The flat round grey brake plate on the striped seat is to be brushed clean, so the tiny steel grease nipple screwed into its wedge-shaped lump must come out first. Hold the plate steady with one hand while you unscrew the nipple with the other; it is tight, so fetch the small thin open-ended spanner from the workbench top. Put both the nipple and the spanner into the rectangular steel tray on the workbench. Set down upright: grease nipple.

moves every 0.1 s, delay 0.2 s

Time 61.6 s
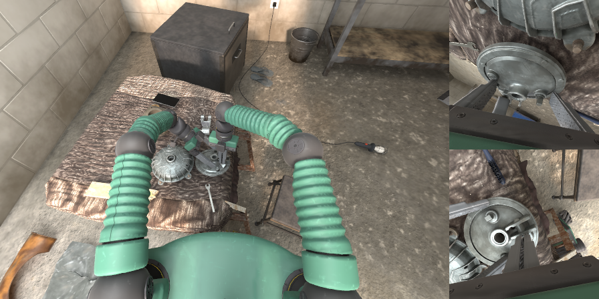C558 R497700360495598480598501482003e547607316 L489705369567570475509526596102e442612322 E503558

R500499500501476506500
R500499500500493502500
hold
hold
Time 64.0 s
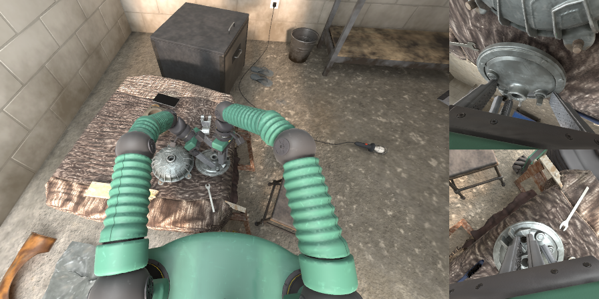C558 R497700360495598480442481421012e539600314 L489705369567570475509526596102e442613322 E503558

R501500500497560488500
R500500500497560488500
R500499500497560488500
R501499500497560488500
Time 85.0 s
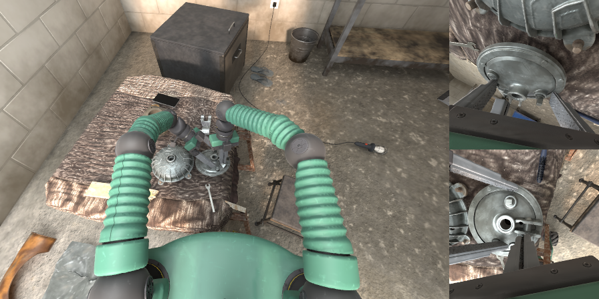C558 R497699360495598481592512538003e549608316 L489705369567570475509526596102e442612322 E503558

hold
R501499500500500500500
hold
hold
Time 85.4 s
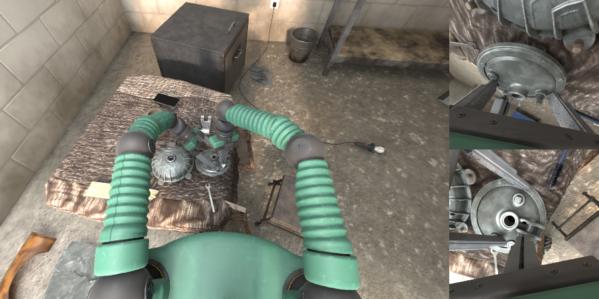C558 R497699360495598481586514549003e549608317 L489705369567570475509526596102e442612322 E503558

hold
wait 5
R500499500500500500510
R500499500500500500509
hold
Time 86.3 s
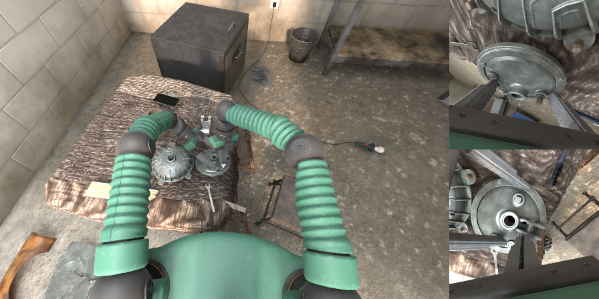C558 R497699360495598480586514549003e549608317 L489705369567570475509526596102e442612322 E503558

hold
R501500500500507498500
R501500500499529494500
R501499500497550490500
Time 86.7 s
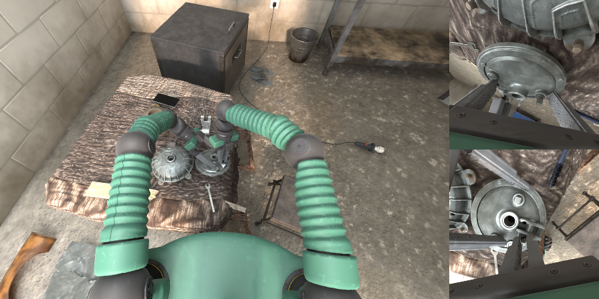C558 R497699360495598480587514548012e548608317 L489705369567570475509526596102e442612322 E503558

R500499500497559488500
R500499500497561488500
R500499500497561488500
R501499500497561488500e494495499
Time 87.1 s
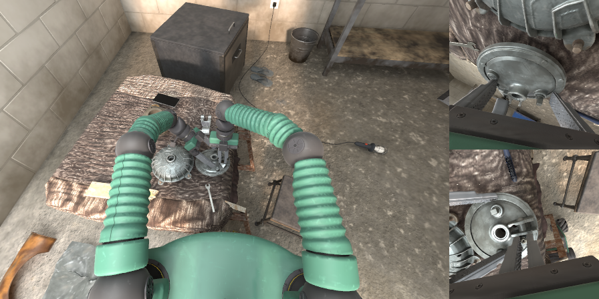C558 R497699360495598480598501480012e546606316 L489705369567570475509526596102e442612322 E503558

R501500500497560488500
R500500500497560488500
R500499500497561488500
R500499500497561488500
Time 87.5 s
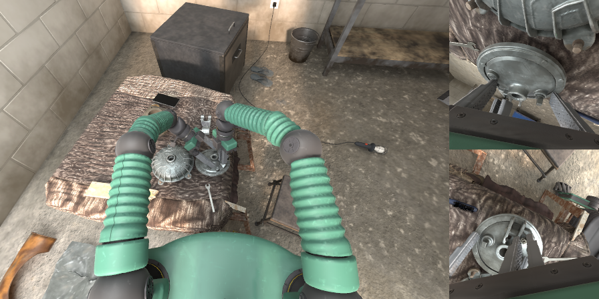C558 R497699360495598481546485413012e544602315 L488705369567570474509526596102e442612322 E503558

R500499499496560488500
R500499500496560488500e491498498
R501499500497561488500
R501500500497561488500
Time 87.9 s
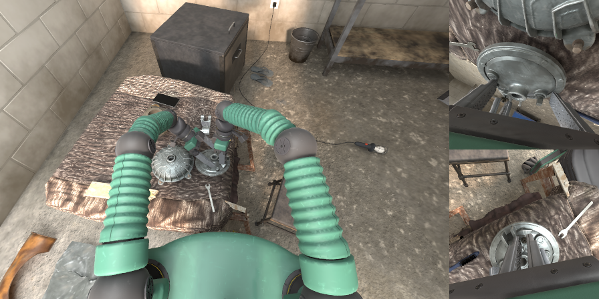C558 R497699360495598480460480411012e540599314 L489705369567570475509526596102e442612322 E503558

R500500500497561488500
R500499500497560488500
R500499500497560488500
R500500500497561488500
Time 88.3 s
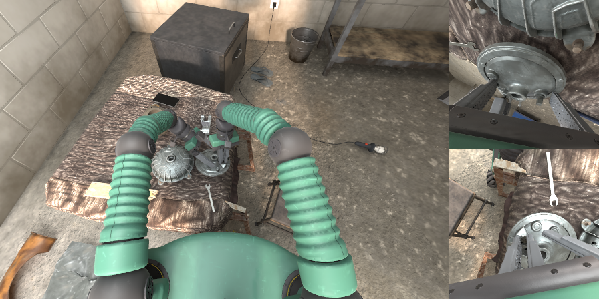C558 R497699360495598481403490477012e536597313 L489705369567570474509526596102e442613322 E503558

R500499500497561488500e492500499
R501499500497560488500
R501500500497560488500
R500500499497561488500
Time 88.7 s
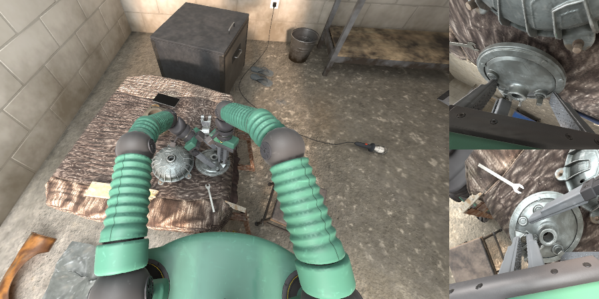C558 R497699360495598481420508560012e531596312 L489705369567570475509526596102e442613322 E503558

R500499499497561488500
R500499500497561488500
R500500500497560488500
R501500500497560488500
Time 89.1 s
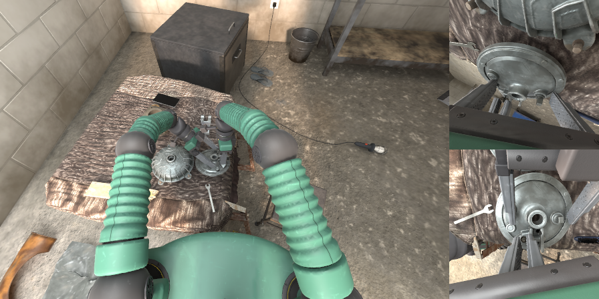C558 R497699360495598480509520598012e525595310 L489705369567570475509526596102e442613322 E503558

R501500500497560488500
R500499500497553490500
R500499500499532494500
hold
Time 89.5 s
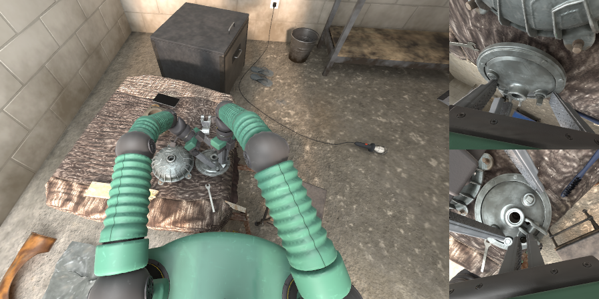C558 R497700360495598480575517564012e522595308 L489705369567570475509526596102e442613322 E503558

R501500500500501499500
hold
hold
R500499499500500500488
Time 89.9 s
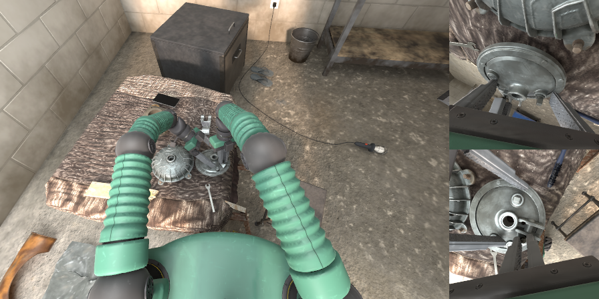C558 R497700360495598481586514548012e520595308 L489705369567570475509526596102e442613322 E503558

hold
hold
hold
R501499501500499500500
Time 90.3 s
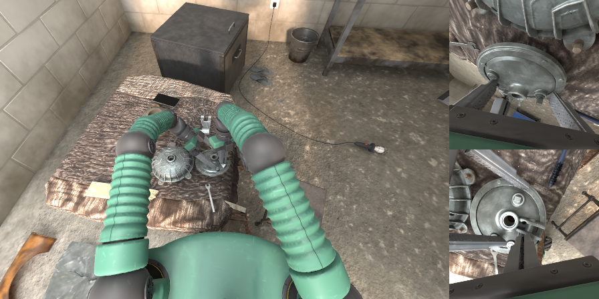C558 R497700360495598481586514548003e520595308 L489705369567570475509526596102e442613322 E503558

R501499501501482504500
R501499501502459508500
R501499501503444511500
R501499501503440512500
R501499501503439513500
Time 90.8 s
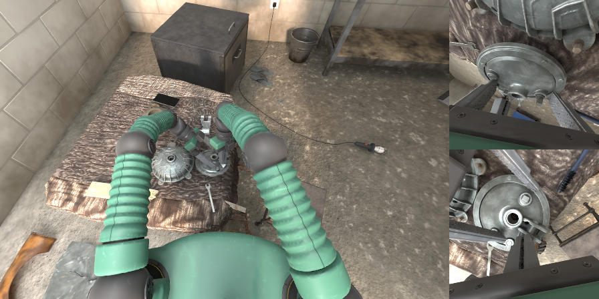C558 R497700360495598480569517570003e521595308 L489705369567570475509526596102e442613322 E503558

R501499500503439513500
R501499500503439513500e516502506
R501499500503439512500
R501499500503440512500
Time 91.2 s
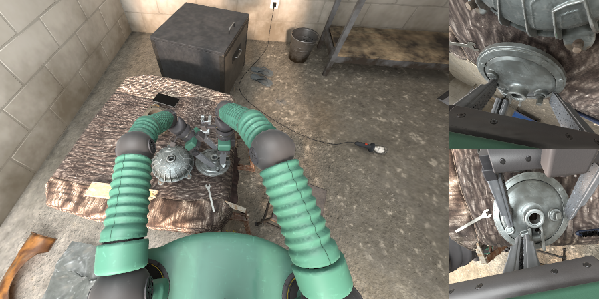C558 R497700360495598480487519597003e526595310 L489705369567570475509526596102e442613322 E503558

R501499500503440513500
R501499500503439513500
R501499500503439512500
R501499500503439512500
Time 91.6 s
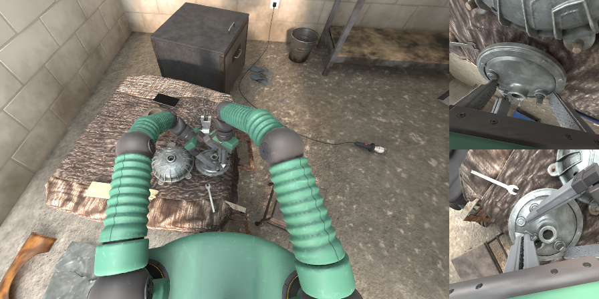C558 R497700360495598481415506552003e532596312 L489705369567570475509526596102e442613322 E503558

R502499500503440512500
R502499500503440512500
R502499500503439512500
R502499500503439512500
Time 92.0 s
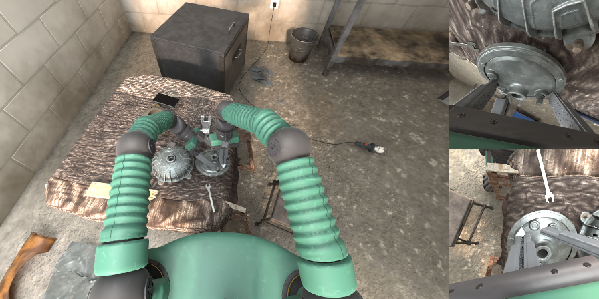C558 R497700360495598481406488467003e536597313 L489705369567570475509526596102e442613322 E503558

R502499500503439512500e511510504
R502499500504440512500
R502499500504440512500
R502499500503439512500
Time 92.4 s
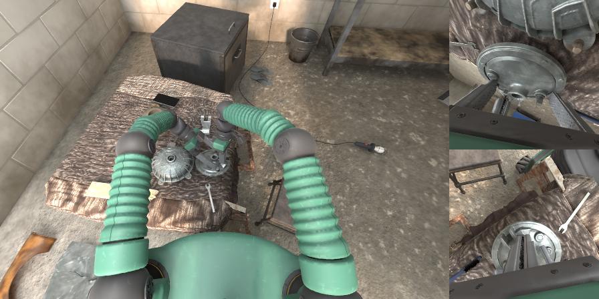C558 R497699360495598480469479407003e540600314 L489705369567570475509526596102e442613322 E503558

R502499500503439511500
R502499501504440512500
R502499501504440512500
R502499501503439512500e508511502
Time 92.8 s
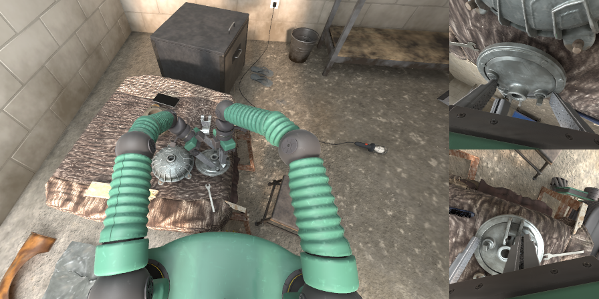C558 R497699360495598480555486418003e544603315 L489705369567570475509526596102e442612322 E503558

R502499501503439512500
R502499501503440512500
R502499501504440512500
R502498501503457509500
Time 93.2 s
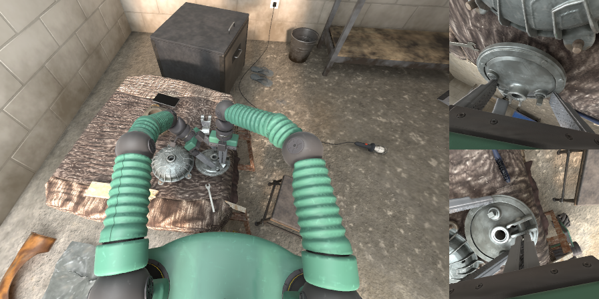C558 R497699360495598480600505501003e547607316 L489705369567570475509526596102e442612322 E503558

R501497501501480504500
R501497501
R500498500500500500500
hold
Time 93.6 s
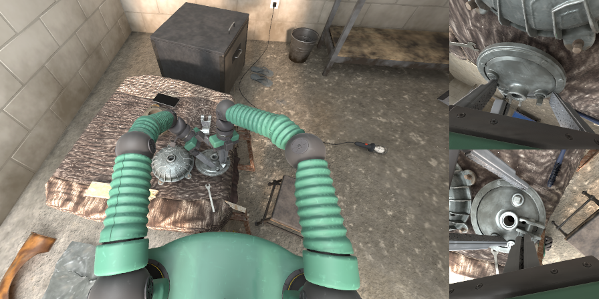C558 R497699360495598481586514549003e548608317 L489705369567570475509526596102e442612322 E503558

hold
hold
L495492502
L489477505502499502500
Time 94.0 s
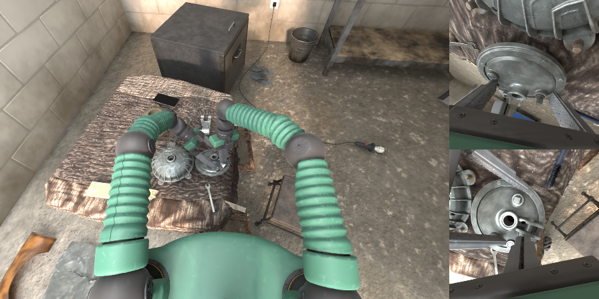C558 R497698360495598481586514549003e548607316 L489705369567570475509526596102e442612322 E503558

L482462506503494505500
L475458501504489509500
L466464494504486512500
L459472487503484514500
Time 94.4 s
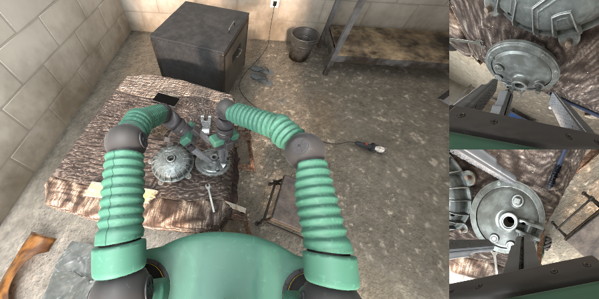C558 R497698360495598480586514549003e548607315 L483695370564574480502524597102e440603319 E503558

L455477483501483514500
R500497499 L454477481500482514460
R499490498501502500500 L455479479499482515460e509460471
R496483496501505500500 L455481477499482515460e513465472
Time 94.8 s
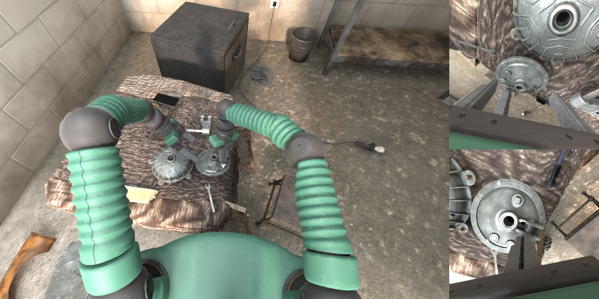C558 R497698360495598480586514549003e548607316 L463682364550587500471517594098e437572305 E503558

R489485488501511500500 L456488472498483515460
R481492480502517499500e504486497 L457494467496483514460
R478497475502521499500 L458499464495482514471
R477498475503522499500 L459500463494482514500
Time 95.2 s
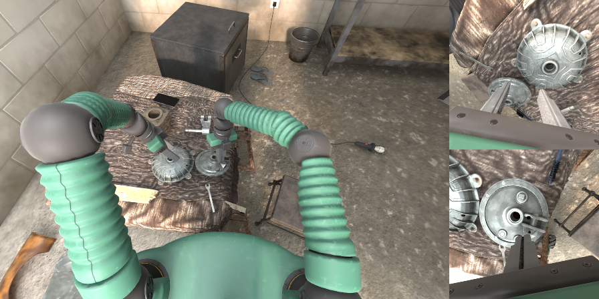C558 R494694357494598482591513539003e549603315 L446677355532594508448511585047e441561295 E503558

R477497474503522499500 L460500462493483514500
R477497474502522498500 L460500462492483513500
R477498475502522498500 L464500465492484512500
R478498475502522498500 L470500470493487510500
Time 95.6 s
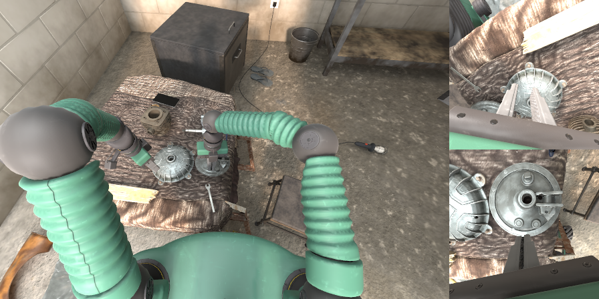C558 R484693346491599489599510509003e549595313 L429678340512599506426505567026e445554287 E503558

R478498474502522498500 L482499482496492506500
R479496475501522498500 L493499493498497503500
R483487480501524497500
R489478486501525497500
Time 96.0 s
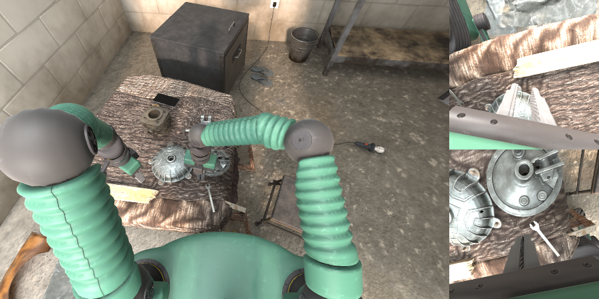C558 R473693335492600495596506473003e540585309 L419678330500600501416500554026e447552284 E503558

R495470493501524497500
R499466497501523497500
R501464500500522497500
R502465500500521497500
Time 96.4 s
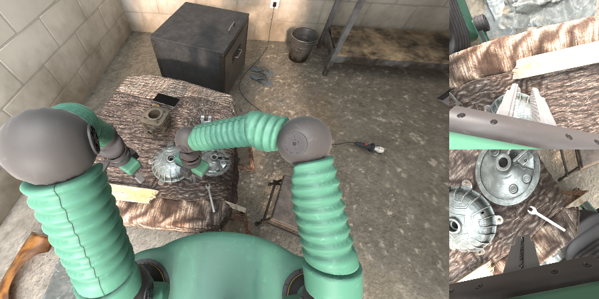C558 R470684331495600499584504445003e536578304 L419678330500600500416500554026e448553285 E503558

R502468499500519497500e499489490
R502473499500516498500e499492493
R502484500500509499500
R501494499
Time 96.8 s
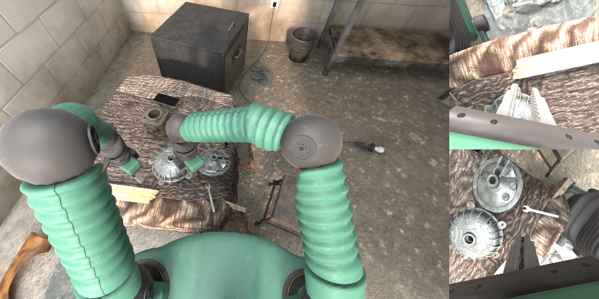C558 R471669332499600501562501422003e535569297 L419678330500600500416500555026e448553285 E503558

hold
R500499499500500500500
hold
R508498498500502500500
R522496497500504500500
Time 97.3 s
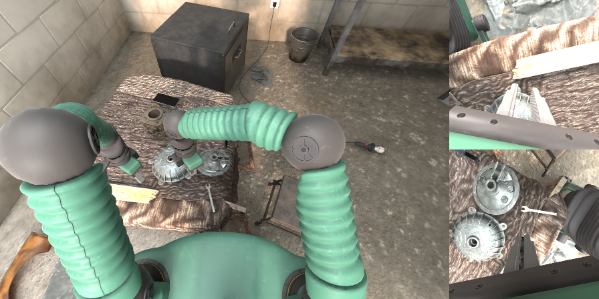C558 R471668331499600500560501420003e535569297 L419678330500600500416500555026e448553285 E503558

R536495495500507500500
R545494493500509500500
R538495493499508500500
R520496496 Le491499497
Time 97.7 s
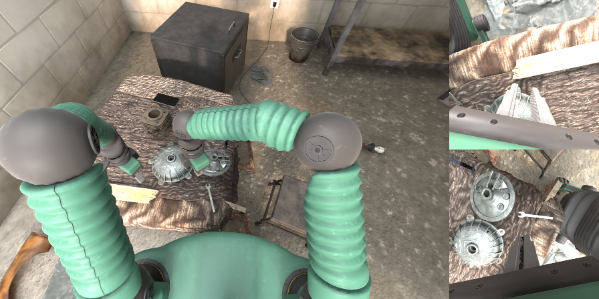C558 R478667331499600501555501417003e540565294 L419678330500600500416500555026e448553285 E503558

Le484498494
R500499500500500499500 Le482498494
R500499499 Le483499494
R501499499 Le483499494
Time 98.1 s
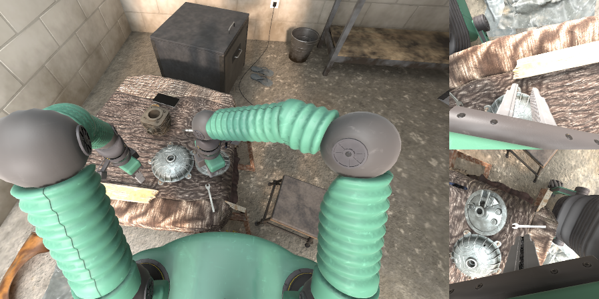C558 R488665329499600500549500413003e545560290 L418678330500600500416500555026e444552284 E503558

R508498498500501500500 L506499499500498500500e488499495
R526496496500505500500 L519502497500494500500e500499498
R543494494500509500500 L533505495500490500500
R551493492500510500500 L544507493501487500500
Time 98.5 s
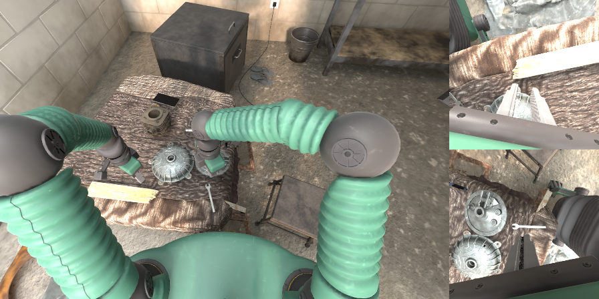C558 R489666329500600500549500413003e546560290 L419678330500600500416500554026e438552281 E503558

R551493492500510500500 L548509492500484500500
R549493492499510500500 L549510492500484500500
R549493493499510499500 L549510493500484500500
R549493493500510499500 L548509493500484500500
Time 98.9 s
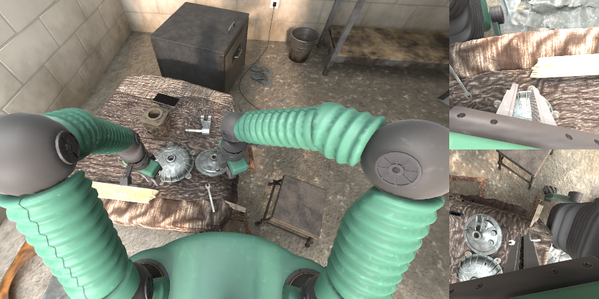C558 R508663327499600501537501407003e555553279 L435681328500600500407500538026e444551282 E503558

R549494492500510499500 L548509493500484499500
R549494492500510500500 L549510492500484499500
R549493493499510500500 L549510493501484500500
R549493493499510499500 L548509493501484500500
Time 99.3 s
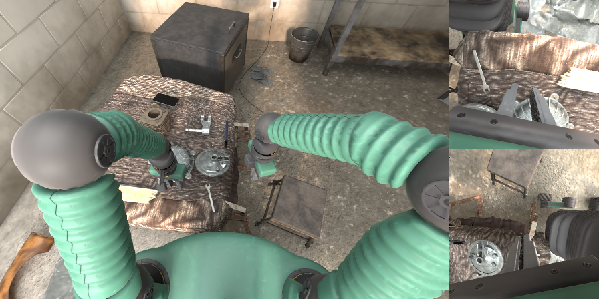C558 R530661323500600500521500402003e560546265 L458687325500600500401500512026e457552284 E503558

R549494492500510499500 L547511493500483499500
R548494492500511499500 L542518493500483499500
R546493493500510500500 L534525495500485499500
R541494494500508500500 L519530498501489499500
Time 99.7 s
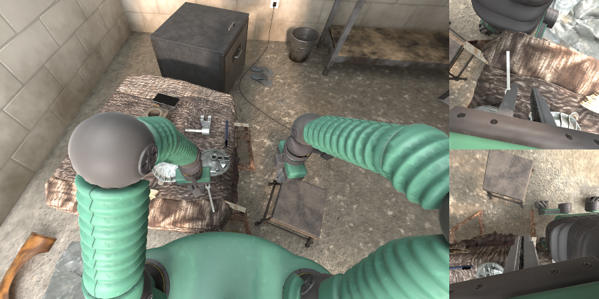C558 R548659321500600500508500400003e560544258 L475691323499600500400499491026e467555285 E503558

R531495495500506499500 L506528499501493499500
R515497496 L500515499
R504497498500501499500
R499498499
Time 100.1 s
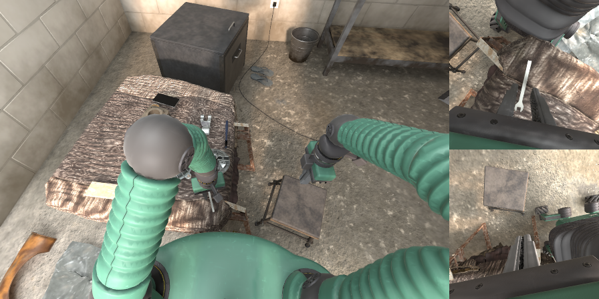C558 R565657319499600500496500400003e560544254 L484703321499600500403499475026e476563292 E503558

hold
L499499500
hold
R499498499
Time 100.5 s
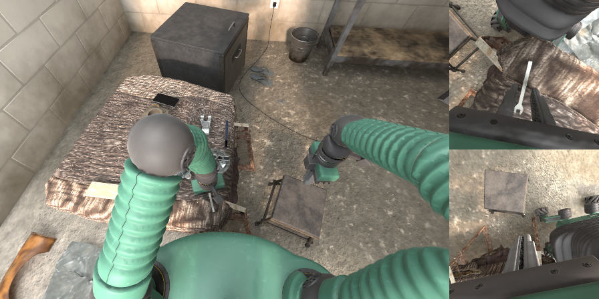C558 R566657318500600500495500400003e560544254 L485704321500600500403500474026e476563292 E503558

R498497499 L498499500
hold
R499498499
hold
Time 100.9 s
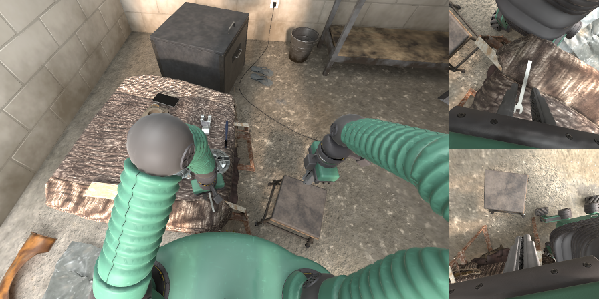C558 R566657318500600500495500400003e560544254 L484704322500600500403500474026e476564293 E503558

hold
L500507500
L500516500499500500500
L499518500
L500515501
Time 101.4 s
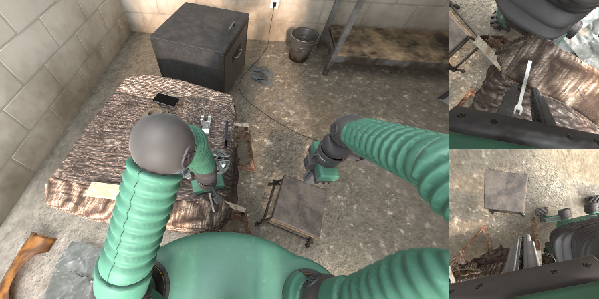C558 R566657318500600500495500400003e560543254 L484706322500600500403500474026e476564294 E503558

L500510500
L500506499
L499503499
hold
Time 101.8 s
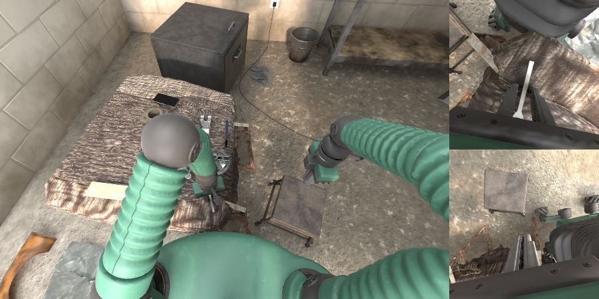C558 R566657318500600500495500400003e560543254 L484713322500600499403500474026e477570298 E503558

hold
L499499500500500500474
hold
hold
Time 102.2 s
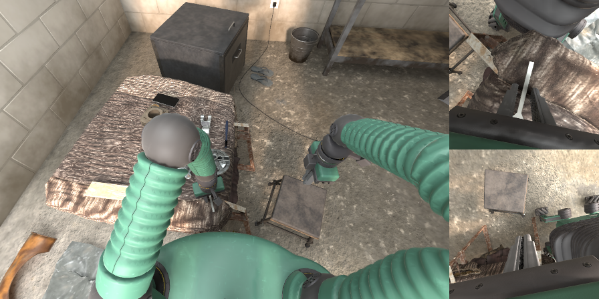C558 R566657318500600500495500400003e560544254 L484713322500600499403500474025e477571299 E503558

hold
hold
hold
Le497500502
R499492499 L500489500
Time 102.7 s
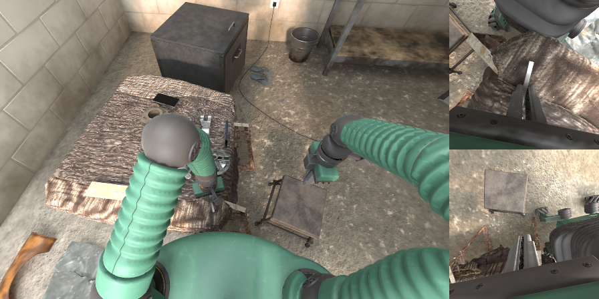C558 R566657318500600500495500400003e560543254 L484713322500600499403500474008e477571299 E503558

R499483499 L500473500
R499474499 L500458499
R499468498 L499450498500501500500e486467469
R499465499 L499447499500502500500e484468466
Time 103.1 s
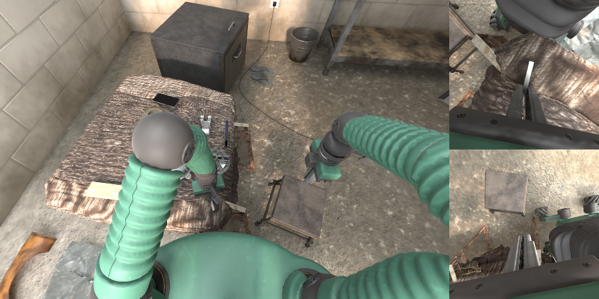C558 R566653318500600500495500400003e558543252 L484706322500600500403500474008e475567296 E503558

R499463500 L499446500500502501500e483471464
R499463499 L498445500500503501500e483475464
R500463499 L496445500499504500500e482479465
R500463499 L491446500499505500500
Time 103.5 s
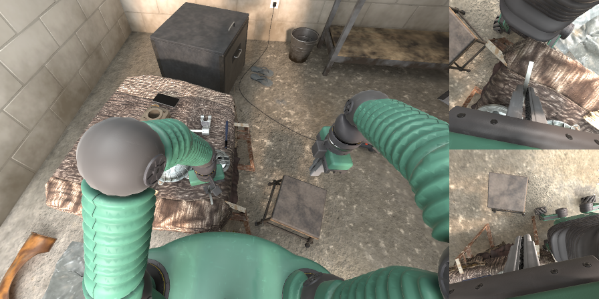C558 R566638318500600501495501400003e550542247 L484685322500600500403500477008e469553282 E503558

R500463499 L485448501499505500500
R499463499 L478450501500505500500
R499463499 L475451501500504500500
R500463499 L473451502499504501500
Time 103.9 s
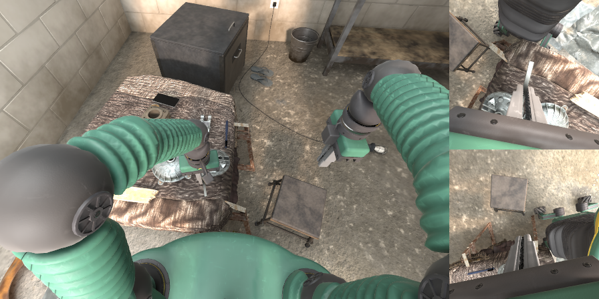C558 R566623318500600501495501400003e545541244 L480663323500600500401500483008e461545267 E503558

R500463499 L473452502499505501500
R500464500499501500500 L473452502499505501500
R500465500 L473452502500505501500
R501469499 L472452502500504500500
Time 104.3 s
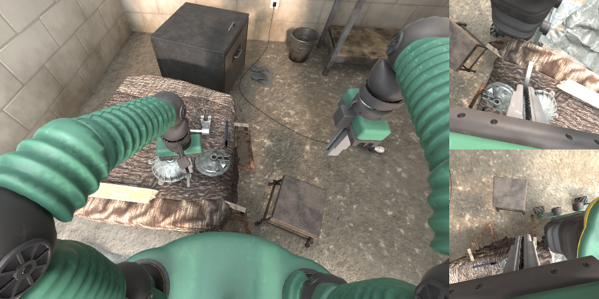C558 R566608318500600501495501400003e543541243 L469643323500600500401500490008e453542255 E503558

R501473499 L473452502500504500500
R500481499 L473452501499505501500
L473452502499505501500
R500498500 L473452502499504500500
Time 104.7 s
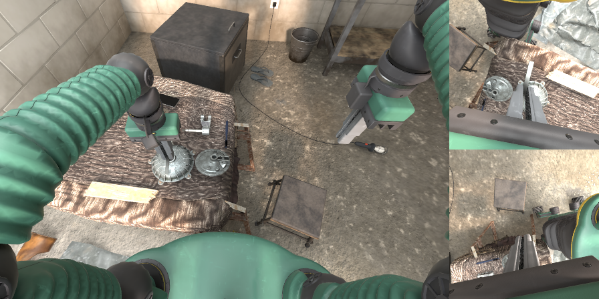C558 R566596318500600500494500400003e545541244 L458623324500600500400501496008e450541248 E503558

L473452502500504500500
L474455501500504501500
L477460501500504501500
L484472501
